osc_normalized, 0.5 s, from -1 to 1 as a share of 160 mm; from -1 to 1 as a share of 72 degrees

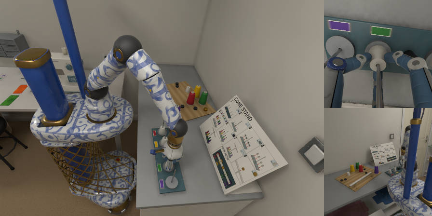R 417 -279 908, 0 1 -100, 34 94 1, 26, tips 0 -21 146, 18 10 146, -18 10 146. Base. Camera 274 -671 1603, 13 74 -66, 99 -10 9

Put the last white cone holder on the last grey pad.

[0.000, 0.000, 0.000, 0.000, 0.000, 0.000, 0.36, 0.000, -0.058, 0.002, 0.062, 0.032, 0.003, -0.064, 0.035, 0.003, 0.000, 0.000, 0.000]
